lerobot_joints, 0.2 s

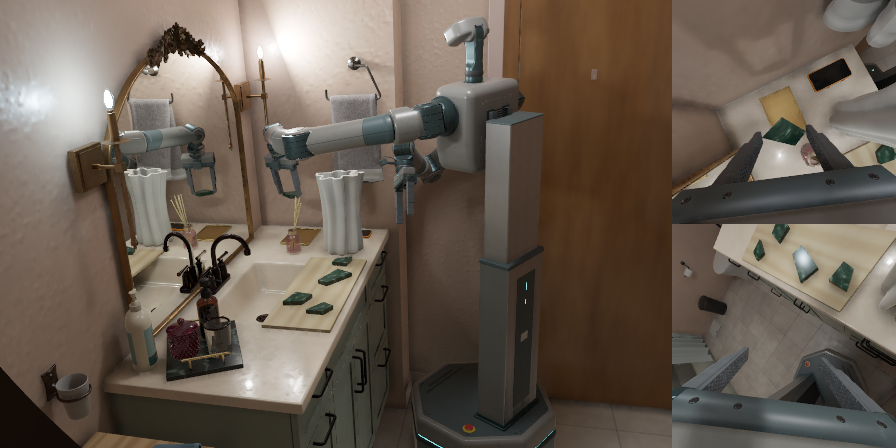R joints 44 -10 -83 120 -120 90 60, 170 253 185, -35 41 -84, 75 -42 -52, 128. L joints 80 55 -85 84 -85 77 -48, 669 377 217, 6 -24 -97, -97 -25 0, 79. Torso joints 924. Base. Camera -1256 1882 958, 70 -63 -34, -69 -72 -6
{"right_j1.pos": 44.0, "right_j2.pos": -9.9, "right_j3.pos": -83.3, "right_j4.pos": 120.0, "right_j5.pos": -119.7, "right_j6.pos": 90.1, "right_j7.pos": 60.5, "right_grip.pos": 100, "left_j1.pos": 80.1, "left_j2.pos": 54.7, "left_j3.pos": -84.9, "left_j4.pos": 83.9, "left_j5.pos": -84.7, "left_j6.pos": 76.8, "left_j7.pos": -48.2, "left_grip.pos": 62, "t1.pos": 923.9, "forward.pos": 0.0, "left.pos": 0.0, "turn_left.pos": 0.0}

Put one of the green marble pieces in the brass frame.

{"right_j1.pos": 43.9, "right_j2.pos": -9.8, "right_j3.pos": -83.4, "right_j4.pos": 119.9, "right_j5.pos": -119.8, "right_j6.pos": 90.0, "right_j7.pos": 60.4, "right_grip.pos": 100, "left_j1.pos": 78.5, "left_j2.pos": 51.7, "left_j3.pos": -86.3, "left_j4.pos": 82.0, "left_j5.pos": -83.8, "left_j6.pos": 76.6, "left_j7.pos": -60.6, "left_grip.pos": 54, "t1.pos": 924.9, "forward.pos": -0.1, "left.pos": 0.0, "turn_left.pos": 0.0}
